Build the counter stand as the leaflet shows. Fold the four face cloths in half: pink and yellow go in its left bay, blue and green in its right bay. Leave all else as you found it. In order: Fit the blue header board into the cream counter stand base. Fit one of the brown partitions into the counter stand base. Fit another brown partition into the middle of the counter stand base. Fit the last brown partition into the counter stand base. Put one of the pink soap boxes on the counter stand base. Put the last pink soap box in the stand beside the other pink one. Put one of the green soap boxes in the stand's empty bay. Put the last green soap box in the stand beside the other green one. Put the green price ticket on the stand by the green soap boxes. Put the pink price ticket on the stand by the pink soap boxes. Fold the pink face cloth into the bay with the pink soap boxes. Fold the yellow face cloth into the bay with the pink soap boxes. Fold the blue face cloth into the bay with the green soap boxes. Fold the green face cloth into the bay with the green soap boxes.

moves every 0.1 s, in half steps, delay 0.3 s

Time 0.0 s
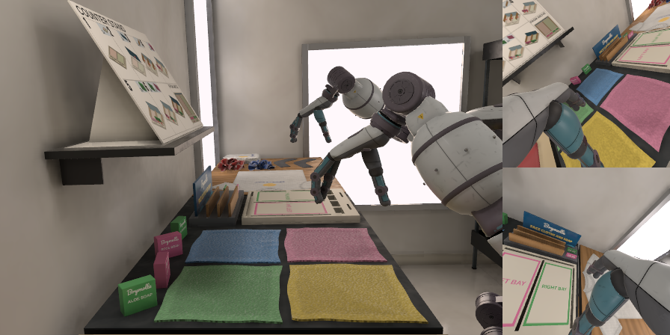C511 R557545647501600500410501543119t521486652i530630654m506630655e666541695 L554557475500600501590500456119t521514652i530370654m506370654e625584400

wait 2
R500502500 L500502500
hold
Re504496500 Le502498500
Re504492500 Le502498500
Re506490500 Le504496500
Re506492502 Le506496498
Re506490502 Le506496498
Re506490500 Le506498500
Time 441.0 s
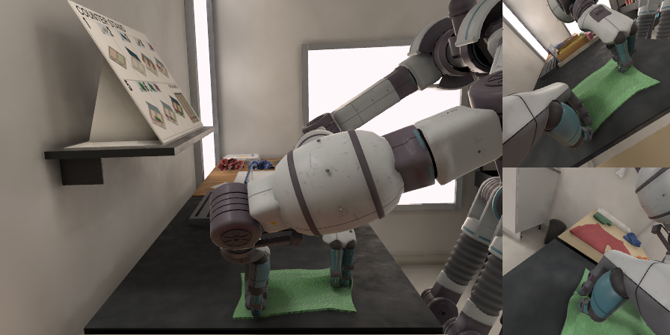C511 R545599457500600498493499400001t522536653i531557653m507557653e560534596 L498601436500600502493502400006t522454652i529429654m506426654e594508397

Lt500501500
Lt500501500
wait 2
L500496498t500503500i500498500m500498500
L500490498t500512501i500488501m500489501
L500482500t500522501i500480501m500481501
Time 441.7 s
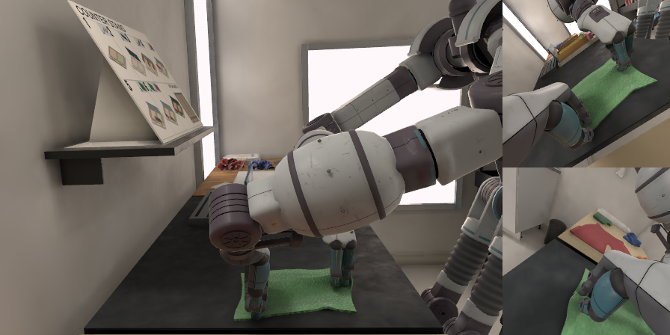C511 R545600457500600498493499400001t522536653i531557653m507557653e561534596 L498601436500600501493501400008t522456653i530429654m506426654e594508397

L501476504t500522500i500480500m500485500
L502472508i500485499m500487499
L501472512
L501476516m500495500
L501480522
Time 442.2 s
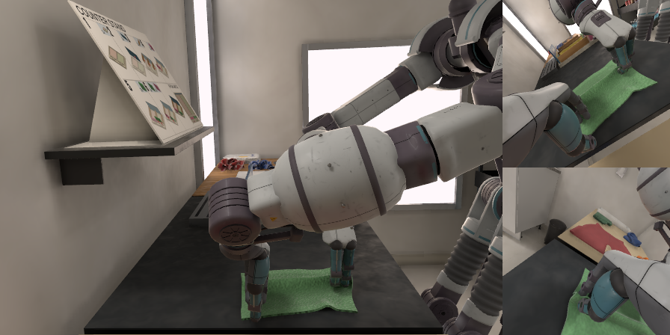C511 R545600457500600499493499400001t522536653i531557653m507557653e560534596 L498597436500600501493501400050t521478653i530407655m506408655e595506395

L502484526
L502484528
L502484528
L502482528e498488498
L502484528
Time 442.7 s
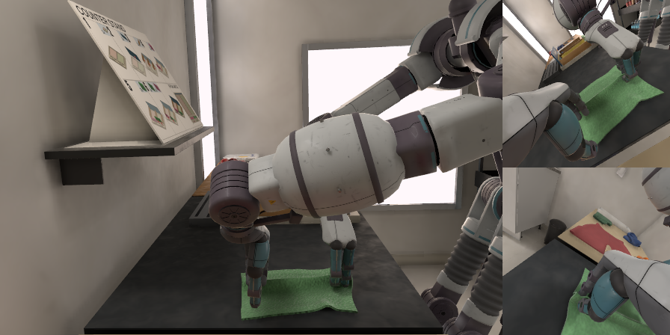C511 R545600457500600499493499400001t522536653i531557653m507557653e561534596 L498592441500600501493501400059t521482653i530402654m506402655e595505395

L502484528
L504486528
L502484528
L501484524
L503488522
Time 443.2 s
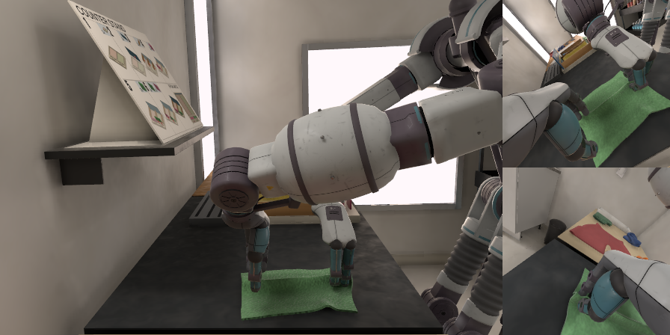C511 R545600457500600499493499400001t522536653i531557653m507557653e561534596 L499587449500600501493501400059t521482653i530402654m506402655e595503394

L501490516
L500494510
hold
hold
hold
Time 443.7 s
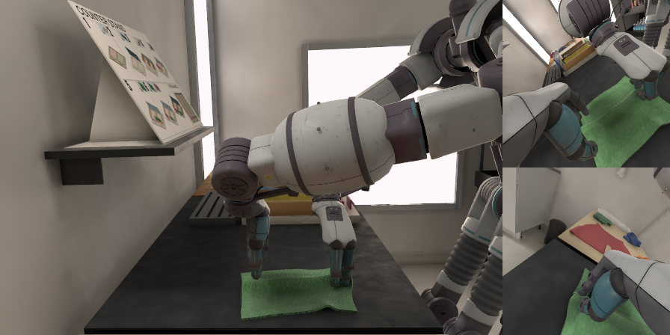C511 R545600457500600499493499400001t522536653i531557653m507557653e561534596 L499584453500600501493501400059t521482653i530402654m506402655e595502394

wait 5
L501508504t500496500i500503500m500503500
L501518506t500492500i500507500m500507500
L503530512t500490500i500509500m500510500
L503536514t500496500i500505500m500505500
L503540516t500497500i500504500m500505500
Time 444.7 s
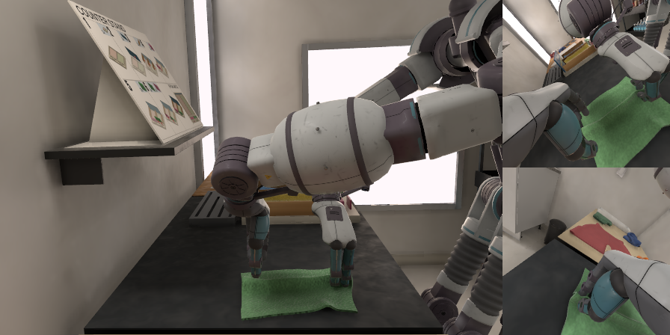C511 R545600457500600499493499400001t522536653i531557653m507557653e561534596 L499586454500600501493501400052t522478653i530405654m506405655e594503395

L503538514t500498500i500504500
L503532512t500501500i499500500m500501500e493508508
L502528508t500496499i500502499m500502499
L501522504t500499500i500501500m500501500
L500518502t500499500i500501500
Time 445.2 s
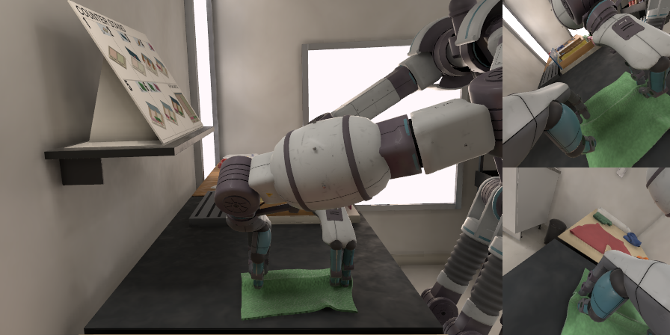C511 R545600457500600499493499400001t522536653i531557653m507557653e561534596 L500595458500600501493501400039t522472653i530413654m506413655e593507397

L500514498t500495500i500503500m500502500
L500512498t501489498i500507499m500504499
L500510500t500501500i500499500m500501500
L500506502i500497501m500498501
L500506500t499506501
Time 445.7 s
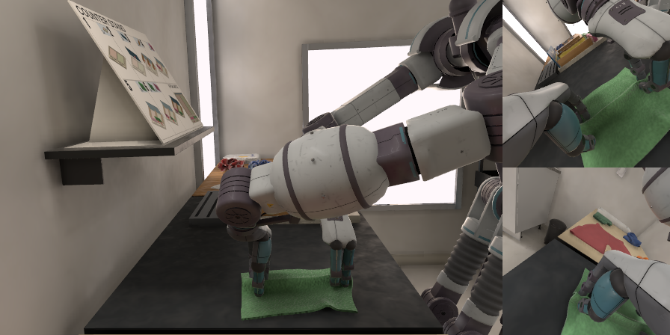C511 R545600457500600499493499400001t522536653i531557653m507557653e561534596 L500599458500600501493501400029t522466652i530417654m506416654e592509398

Lm500498500
L500504500
hold
hold
Lm500499500
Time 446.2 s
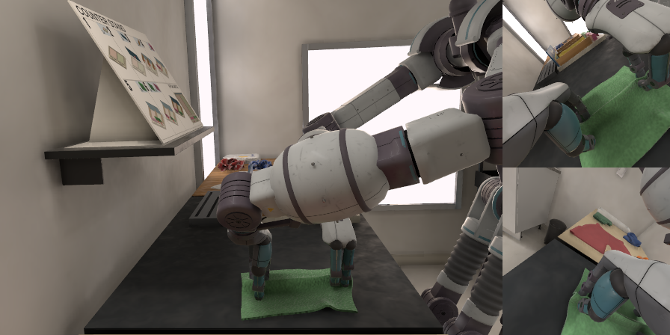C511 R545600457500600499493499400001t522536653i531557653m507557653e561534596 L500601458500600501493501400036t521470653i530414655m506414654e592509398

hold
Lt500501501
hold
Lt500497500i500504500m500503500
Lt500494500i500506500m500504500
Li500506500m500504501
Lt500494500i500507500m500505501
Lt500494500i500507500m500505500
Lt500494499i500507499m500507499
Lt500493499i500508499m500507499
Lt500493499i500507499
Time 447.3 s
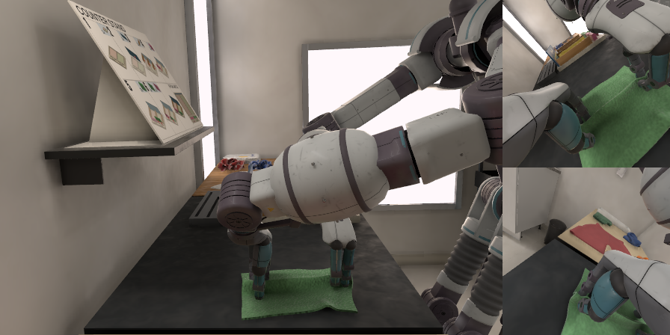C511 R545600457500600499493499400001t522536653i531557653m507557653e561534596 L500600458500600501493501400023t521465654i530422655m506420655e592509398

Li500506500m500505500
Lt500495500i500506500m500505500
Lt500495500i500506500m500505500
Lt500494500i500508499m500505500
Lt500494500i500509499m500506500
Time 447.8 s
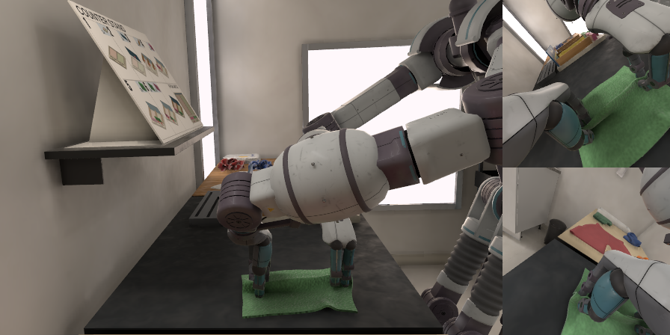C511 R545600457500600499493499400001t522536653i531557653m507557653e561534596 L500601458500600501493501400010t521459653i530429655m506428655e592509398

Lt500493499i500504498m500506499
Lt500497499m500507499
Lt500490497i499508497m501503498
Lt501482495i499512496m501505497
Lt502475492i499515494m501506496
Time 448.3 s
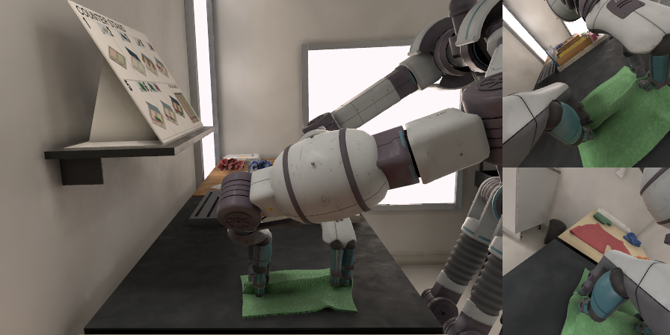C511 R545599457500600498493499400001t522536653i531557653m507557653e561534596 L500600458500600502493501400003t521458655i530435656m505434655e592509398

Lt502474492
hold
hold
R500498500 L500500500
L500498500
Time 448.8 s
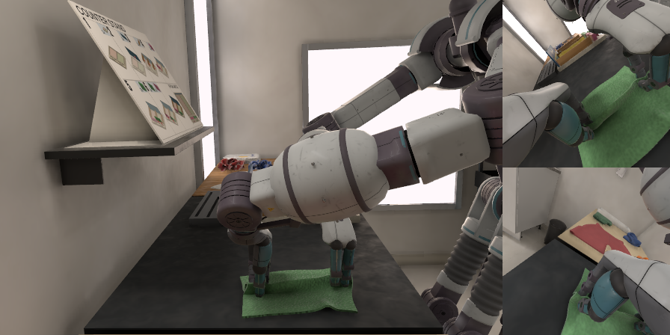C511 R545600457500600499493499400001t522536653i531557653m507557653e561534596 L500600458500600501493501400001t522456654i530434656m506435655e592509398

R500494500 L500494500
R500492500 L500492500
R500490500 L500490500
R502492500 L500488500
R502490500 L500488500
R500488500 L502486502
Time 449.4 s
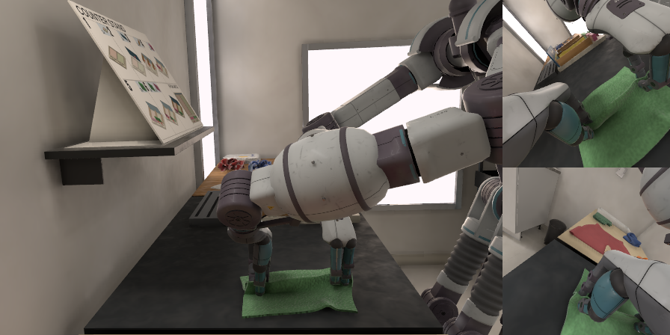C511 R545598457500600498493499400001t522536653i531557653m507557653e560533596 L500599458500600501493501400001t522455654i530434656m506435655e593509398

R500488500 L502486502
R500488500 L500486502
R500486500 L501486504
R500486500 L501486504
R502486502 L501484504
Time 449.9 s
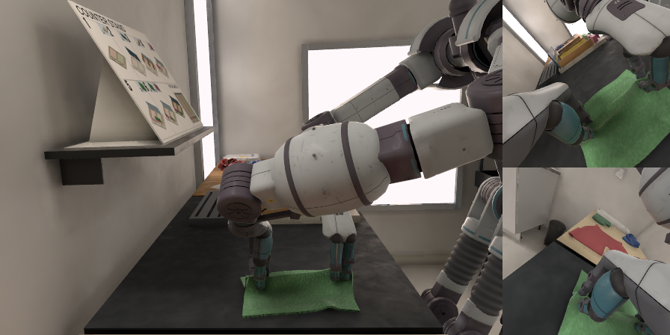C511 R545596457500600499493499400001t522536653i531557653m507557653e560532597 L500596459500600501493501400000t522455654i530434656m506435655e593507397

R502486502 L500484502
R500486500 L501486504
R500488500 L501488504
R500492500 L500492502
L500494500
